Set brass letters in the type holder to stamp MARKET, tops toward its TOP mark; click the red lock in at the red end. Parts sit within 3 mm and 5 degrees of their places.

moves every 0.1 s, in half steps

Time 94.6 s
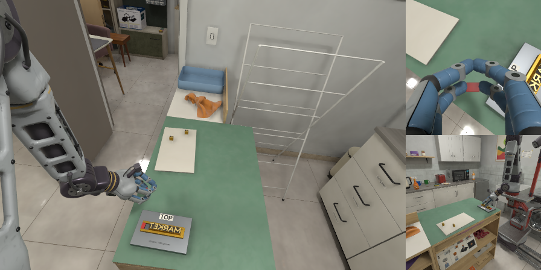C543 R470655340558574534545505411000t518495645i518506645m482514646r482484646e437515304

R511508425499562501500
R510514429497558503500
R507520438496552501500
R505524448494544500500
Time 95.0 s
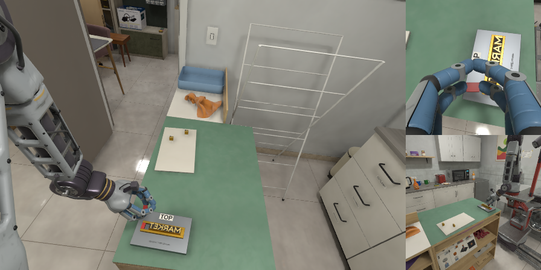C543 R472657324566575507505505400000t518495645i518506645m482514646r482484646e434516306

R505526459493534498500
R505522470493520498500
R503518483494510500500
R502510493
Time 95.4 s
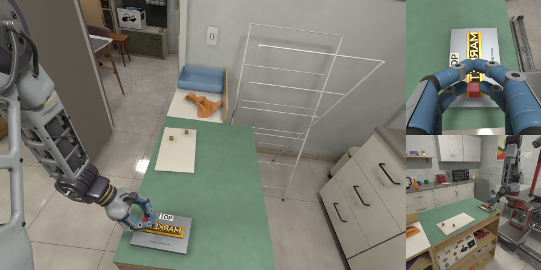C543 R473662317566574492487500401000t518495645i518506645m482514646r482484646e434521311

hold
R500500500
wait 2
R501504501496498501500
R501510501493496501500
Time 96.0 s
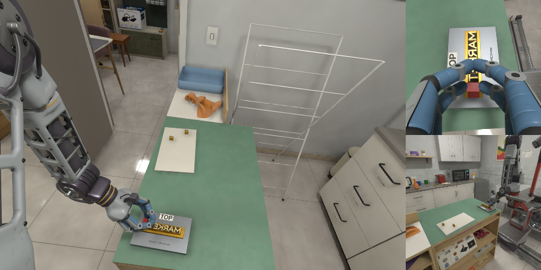C543 R473662317566575491488499401000t518495645i518506645m482514646r482484646e434522312

R503512503490498501500
R501512504487500501500
R501512504489500503500
R503510503490498501500
